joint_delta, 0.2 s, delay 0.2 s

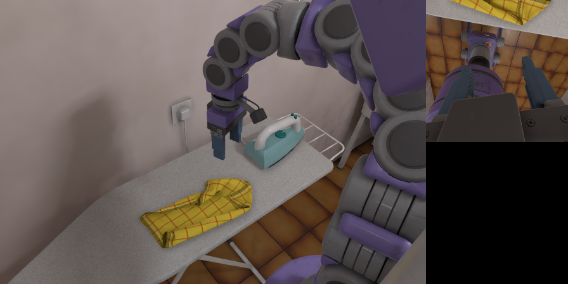R joints -16 2 23 24 -46 28 -2, 435 -50 1222, -6 -2 -100, 36 -93 -1, 64. Torso joints 183. Base. Camera -17 325 1782, 59 -43 -68, -58 -81 1

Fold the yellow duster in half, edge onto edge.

R519538528499433459396486 B500500500
